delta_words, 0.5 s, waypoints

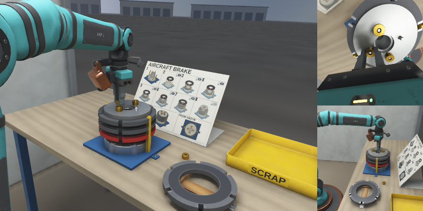R -134 307 860, 0 100 0, 64 0 -77, 23. Camera 482, 1 35 94, 100 -4 0

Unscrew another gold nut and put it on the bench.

R left 1 near 1 cw 49 open 10
